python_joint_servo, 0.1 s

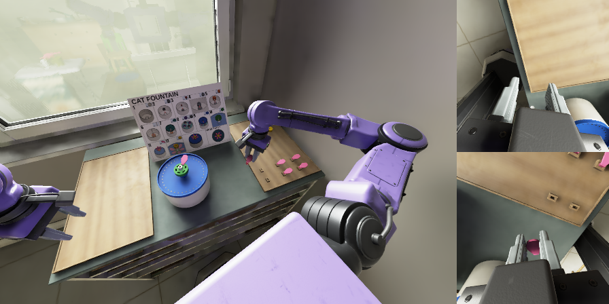R joints 125 86 56 127 -52 -105 142, 394 -332 118, 1 6 -100, -93 -36 -3, 23. L joints 144 58 46 121 -36 -98 137, 420 240 197, 0 0 -100, 83 -55 0, 44. Torso joints 731. Base. Head -32 50. Camera 115 -42 613, 54 -34 -77, -54 -84 0
right.servo_j([2.190, 1.506, 0.969, 2.209, -0.914, -1.836, 2.471])
right.gripper.move(0.023)
left.servo_j([2.509, 1.009, 0.807, 2.112, -0.623, -1.706, 2.390])
left.gripper.move(0.044)
torso.move(0.731)
base.move(0.000, 0.000, 0.000)
head.move(-0.567, 0.874)

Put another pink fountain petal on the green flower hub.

right.servo_j([2.190, 1.168, 1.033, 2.121, -0.795, -1.734, 2.307])
right.gripper.move(0.000)
left.servo_j([2.509, 1.010, 0.807, 2.112, -0.623, -1.707, 2.389])
head.move(-0.566, 0.874)
